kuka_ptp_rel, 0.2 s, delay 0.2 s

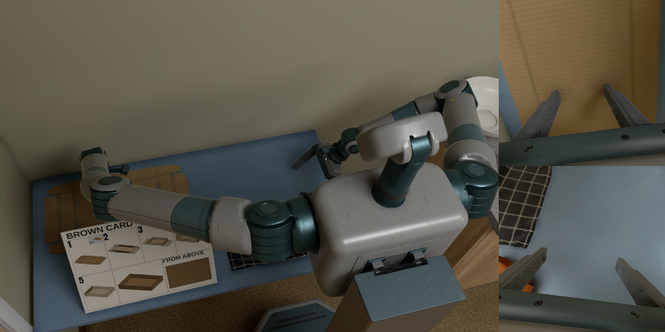R joints 74 32 -123 101 -107 19 -17, 504 -36 57, 2 58 -82, 100 0 3, 128. L joints 63 56 -100 50 100 -56 -97, 585 643 31, 0 0 -100, -100 0 0, 80. Torso joints 889. Base. Camera -386 438 1550, 55 -17 -82, -24 -97 4

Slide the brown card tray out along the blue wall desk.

R: GRIP(128.0)
L: PTP_REL {A1 -0.55, A2 -0.41, A3 0.22, A4 -0.72, A5 0.19, A6 0.29, A7 -0.39}
